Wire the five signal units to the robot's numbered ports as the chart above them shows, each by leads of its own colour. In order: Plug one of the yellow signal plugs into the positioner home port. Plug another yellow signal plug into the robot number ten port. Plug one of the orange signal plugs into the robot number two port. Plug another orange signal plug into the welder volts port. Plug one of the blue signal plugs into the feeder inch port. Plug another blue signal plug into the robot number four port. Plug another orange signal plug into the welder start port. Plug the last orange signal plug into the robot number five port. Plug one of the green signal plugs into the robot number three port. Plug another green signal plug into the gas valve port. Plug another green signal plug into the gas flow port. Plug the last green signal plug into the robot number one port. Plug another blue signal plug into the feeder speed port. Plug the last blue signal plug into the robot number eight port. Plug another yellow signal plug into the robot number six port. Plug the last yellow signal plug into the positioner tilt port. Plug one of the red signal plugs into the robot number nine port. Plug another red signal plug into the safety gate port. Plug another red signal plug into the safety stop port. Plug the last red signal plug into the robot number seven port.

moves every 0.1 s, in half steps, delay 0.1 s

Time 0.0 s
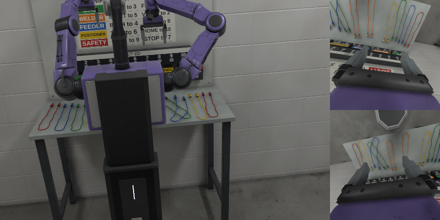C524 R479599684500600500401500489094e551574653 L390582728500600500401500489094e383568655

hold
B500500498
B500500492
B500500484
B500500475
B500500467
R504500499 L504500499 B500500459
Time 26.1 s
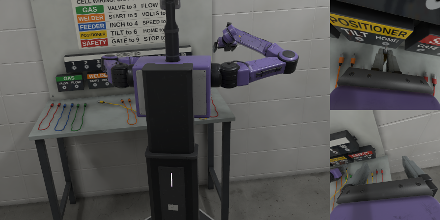C524 R573629752492559580600500509094e632620649 L491679776493571571599499511015e415630713

L502496487498500502509
L503496473e500498500
L506512464e502510500
L507536462e504522499
L507568470e506534499
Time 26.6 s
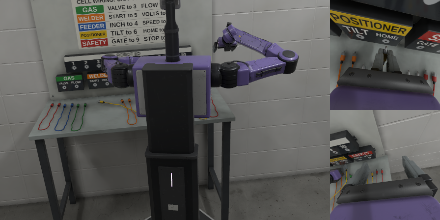C524 R573629752492559581600500509094e632620649 L492679772492571570599500511015e415631713

L509588480
L507592495
L505580505
L503564514
L499550516
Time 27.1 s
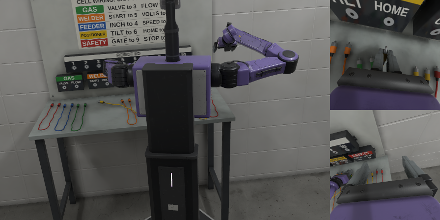C524 R573629752492559580600500509094e632620649 L493695770492571570599501511015e418639713

L497540519
L497532519
L497522515
hold
L499508504
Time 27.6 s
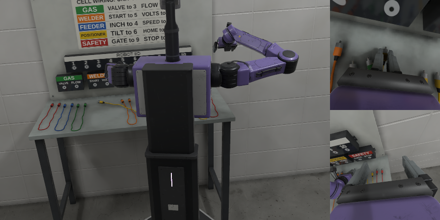C524 R573629752492559581600500509094e632620649 L493702773492571570599500511016e419642713

hold
hold
hold
hold
hold
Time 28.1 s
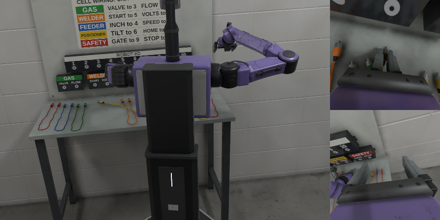C524 R573629752492559581600500509094e632620649 L493702773492571570599500511016e419642713

hold
hold
hold
L498506502500500500490
hold
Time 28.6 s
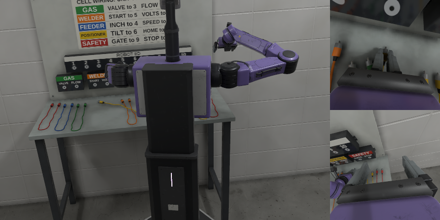C524 R573629752492559581600500509094e632620649 L493702773492571570599500511015e419642713

hold
hold
hold
hold
hold
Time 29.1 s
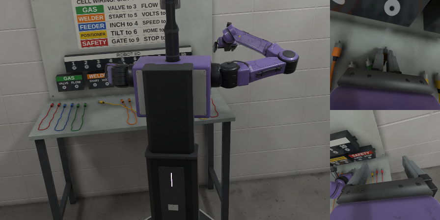C524 R573629752492559581600500509094e632620649 L493702773492571570599500511015e419642713

hold
hold
L501494494
L501480484
L503458471
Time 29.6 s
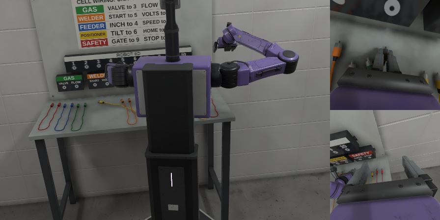C524 R573629752492559581600500509094e632620649 L493702773492571570599500511015e418641713

L504438465
L502422469
L499414484
L494410501
L491412516
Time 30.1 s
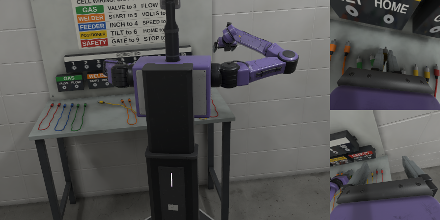C524 R573629752492559581600500509094e632620649 L493689767492571570599500510015e416633713

L489430528
L488454537
L491482538
L492500536
L494508525
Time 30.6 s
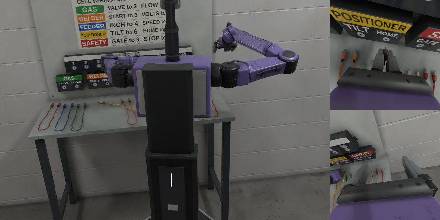C524 R573629752492559581600500509094e632620649 L491678773492571570599501511015e415630713

hold
hold
hold
L500500500
hold
hold
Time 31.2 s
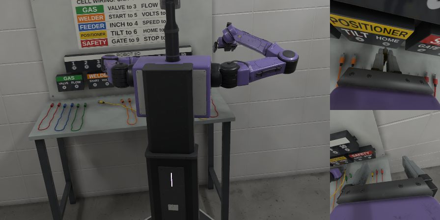C524 R573629752492559581600500509094e632620649 L491679776492571570599500511015e415630713

L501500504500498500500
L500500510
L499500514
L497498519
L497498519
L498498523
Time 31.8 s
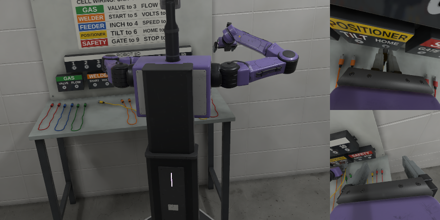C524 R573629752492559581600500509094e632620649 L491679778491571570599501512015e416630713

L497500527e502512500
L498500531
L497500529
L497500527504500499500
hold
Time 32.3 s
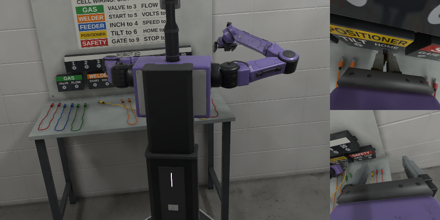C524 R573629751492559581600500509094e632620649 L490679780491572569599501512015e417632714

hold
hold
hold
L499500508
L500500498
L501500496
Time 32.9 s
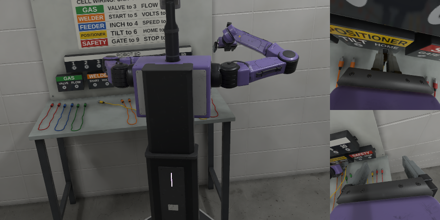C524 R573629751492559581600500509094e632620649 L490679780492572569599501512015e417632714

hold
hold
hold
hold
hold
L502500498500500500515
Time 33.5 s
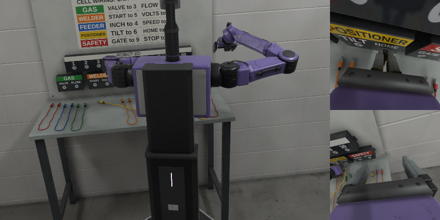C524 R573629752492559580600500509094e632620649 L490679780492571570599500512015e416631713

hold
hold
hold
L499492494
L499478484
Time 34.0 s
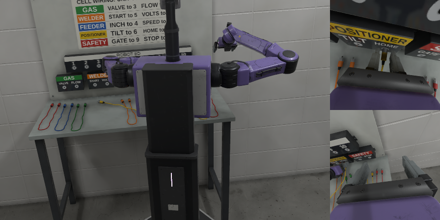C524 R573629752492559581600500509094e632620649 L491679780492571570599500512030e416631713

L493464473500496500500
L480458467500494500500
L453468466500486500500
L419486468500478500500
L387504470500468500500
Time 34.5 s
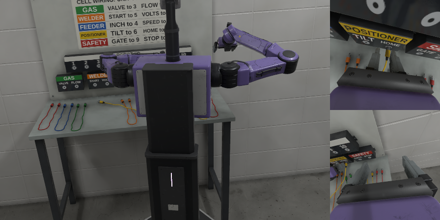C524 R573629752492559581600500509094e632620649 L487673775489570570599500516030e413628713

L365520472500462500500
L354530470500460500500
L350538469498458500500
L348542467498458500500
L348544467498458500500e428514440
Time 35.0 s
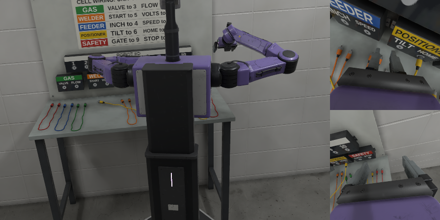C524 R573629752492559581600500510094e632620649 L457678768471571564591500542030e396627703

L346544467500456500500e429514436
L348544467500456500500e435518433
L347544465500458500500
L349544465498458502500
L349542465498458502500
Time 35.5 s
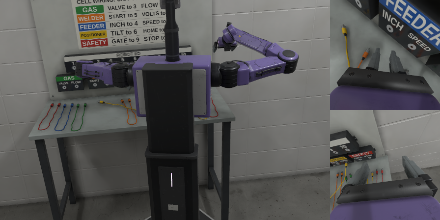C524 R573629752492559581600500509094e632620649 L430686762455571554577499564030e385629692

L349540465498458502500
L350536467500458500500
L351532464500458500500
L368522467500462500500
L391512473500470500500
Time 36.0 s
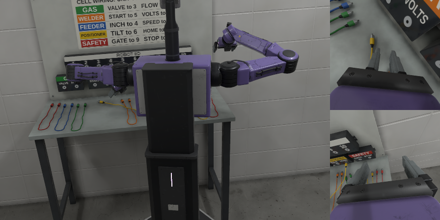C524 R573629752492559581600500509094e632619648 L401693756442571539556500583030e376630679

L427506481500480500500
L459502489500488500500
hold
hold
hold
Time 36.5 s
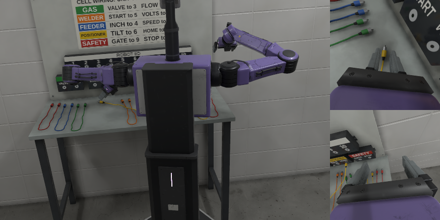C524 R573629752492559581600500509094e632619648 L389695753438571532546500589030e373629673

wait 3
L496506503
L493514505
L487528508
L481536510500500502500
L481538510
L485530507
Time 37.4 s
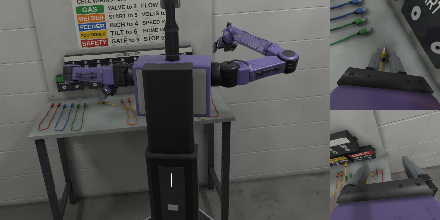C524 R573629752492559581600500509094e632619648 L387699754437571532545500589030e374630674

L493518505
L496508503
hold
L500502500500502500470
hold
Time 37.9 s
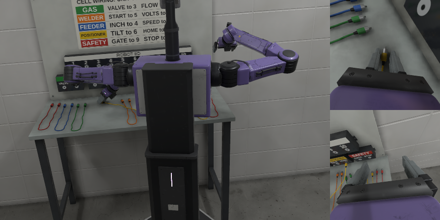C524 R573629752492559581600500509094e632619648 L385702755437571532545500589030e374630675

hold
hold
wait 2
L507484495
L517468493
L535446494500502500500
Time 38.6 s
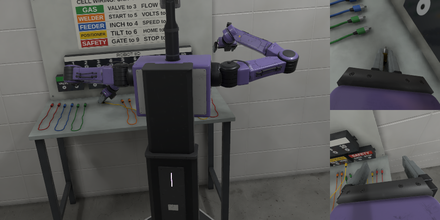C524 R573629752492559580600500509094e632619648 L386701754437571533546500589015e374630674

L554434496500506500500
L580428504500514500500e507494517
L604428513500520500500e514496532
L622430520500526500500
L632434523500528500500
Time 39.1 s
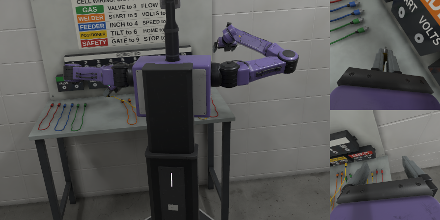C524 R573629752492559580600500509094e632620649 L397690754439571537551500586015e375629676

L637436524500530500500
L638438523500530500500
L638440523500530500500
L638444523500532500500
L640444523500532500500e564482572
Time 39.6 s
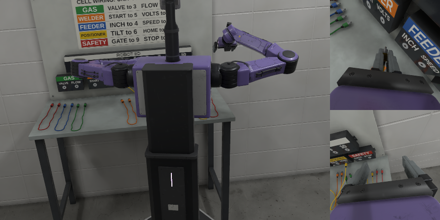C524 R573629752492559581600500509094e632620649 L426676760448570549569500573015e384625691

L640444523500532500500e568484569
L640442521500530500500
L640442521500532500500
L642444521500532500500
L642444523500532500500
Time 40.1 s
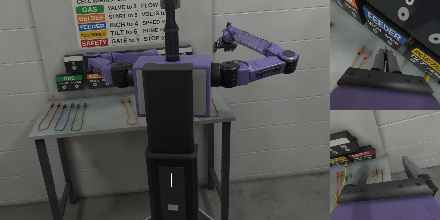C524 R573629752492559581600500509094e632620649 L454665764459570558583501556015e399620705

L642444523500532498500
L642442521500532498500
L642444521500532498500
L642444521502532500500
L644446520502532500500
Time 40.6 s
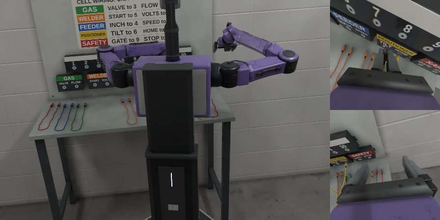C524 R573629752492559580600500509094e632620649 L479655768471571565592501540015e413616712

L644452520502532500500
L638462519500530498500e597504519
L626474520500528498500e590512514
L604492524500524498500e573518509
L581506530502520500500
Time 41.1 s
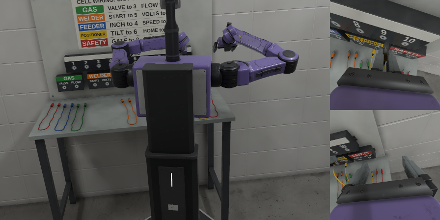C524 R573629752492559581600500509094e632620649 L507646772485571569598501520015e433614717

L553516535
L529522535502508500500
L511520528
hold
hold
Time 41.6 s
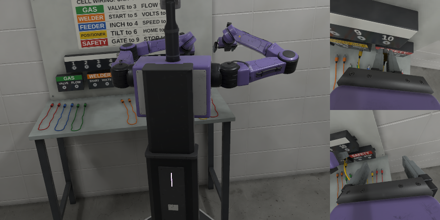C524 R573629752492559580600500509094e632620649 L518649778492571570599501511015e442618717

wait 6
L498498500
hold
hold
L499498504502500498500
L498498509504502497500
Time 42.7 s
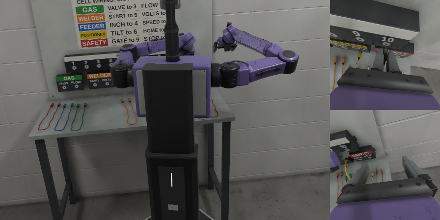C524 R573629752492559581600500509094e632620649 L518649779492570570599501511015e442618718

L496498513
L497498517
L495500519
L498500523
L496500525
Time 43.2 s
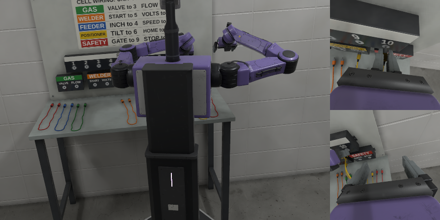C524 R573629752492559581600500509094e632620649 L518649781494570571600499510015e441619718

L495500527
L496500525
L496500521
L498500509
L499500496
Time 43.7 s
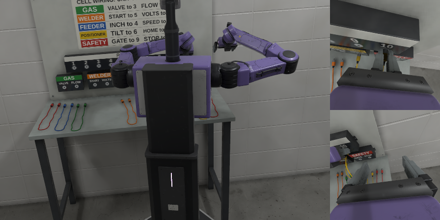C524 R573629752492559581600500509094e632620649 L517649783493571571599499510015e442620718

L499500494
hold
hold
hold
L499498496500500500515
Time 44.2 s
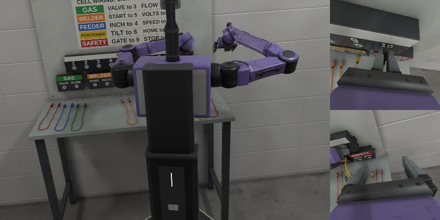C524 R573629752492559580600500509094e632620649 L517649783494569572600499510015e441619718

hold
hold
hold
L500498498
L500486490
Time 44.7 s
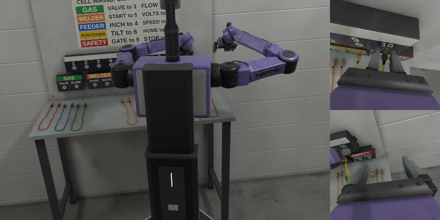C524 R573629752492559581600500509094e632620649 L517649783494569572600499510030e441619718

L500472478
L495462460500498500500
L488460445
L474472434498496500500
L462484426498496500500
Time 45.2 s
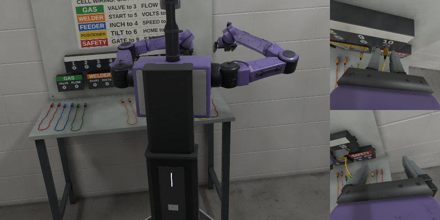C524 R573629752492559581600500509094e632620649 L516643775493569572599499511030e438614717

L450500428498494500500
L443510435
L437520446498494502500
L431528456498492502500
L418540464498492500500
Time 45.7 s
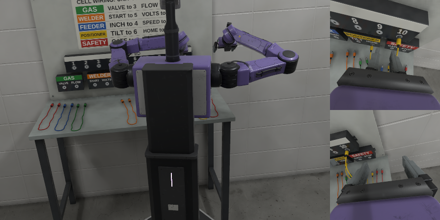C524 R573629752492559581600500510094e632620649 L505644763491569571599499514030e427612715

L405550471498490500500e418528483
L392560475498490500500
L384564479498488500500
L377570482498488500500
L375572484498488500500
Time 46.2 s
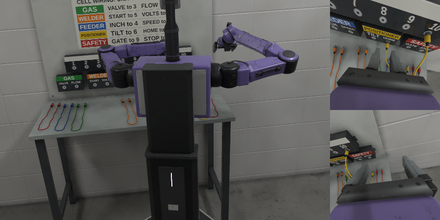C524 R573629752492559581600500510094e632620649 L485655758486570570598499520030e409618710

L371576485498488500500
L371576485498488500500
L371576485498488500500
L371574483500488500500
L371574483500488500500
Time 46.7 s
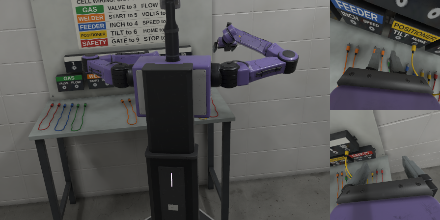C524 R573629752492559581600500510094e632620649 L460670755481570568596499528030e389626696

L373574483500488500500
L374576487498488502500
L374578487498490500500
L376578488498490500500
L382576489500490500500
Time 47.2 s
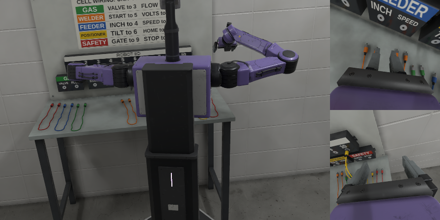C524 R573629752492559581600500510094e632620649 L435685753476571566594499535030e375629677

L403564491500492500500
L428548495500494500500
L457530498500496500500
hold
hold
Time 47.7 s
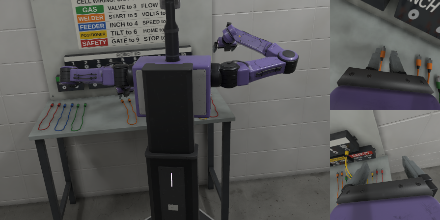C524 R573629752492559581600500509094e632620649 L421694752473571565592499539030e372630668

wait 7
L502500500
hold
hold
hold
L498506502500502502500
L497514507498504502500
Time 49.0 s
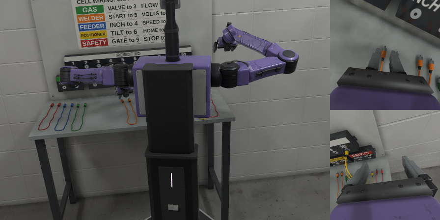C524 R573629752492559581600500509094e632620649 L421695752473571565592499539030e372630668

L494528511498506502500
L493538516
L493538516
L494532513
L498520509
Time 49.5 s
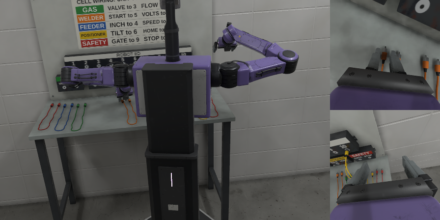C524 R573629752492559581600500509094e632620649 L419700754474571566593501536030e372631669

hold
hold
L500500500500500500470
hold
hold
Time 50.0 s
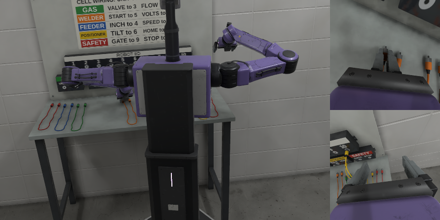C524 R573629752492559581600500509094e632620649 L419702755474571565593501536014e373631671

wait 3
L503482493
L503464485
L496444478500502500500
L485432476500504500500
L462418479500506500500
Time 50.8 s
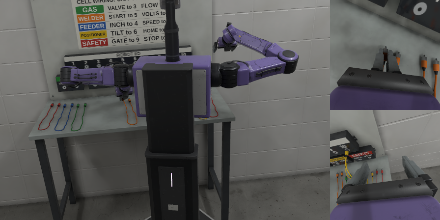C524 R573629752492559581600500509094e632620649 L419695752474571566593501536014e371629666

L440408481500508500500
Re500500498 L422398484500510500500e482474381
L414390485500512500500e490476378
L414382487500514500500e497482385
L417378489502514500500e506490399
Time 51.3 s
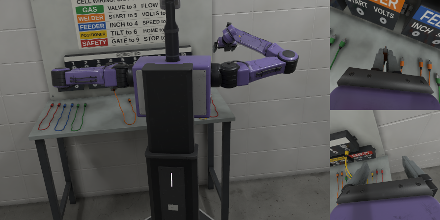C524 R573629752492559580600500509094e632620649 L405675749479571567596501529014e368625644

L419378492502512500500e507494417
L422384494502512500500
L425396500500510500500
L429410503500510500500
L431428511500510500500
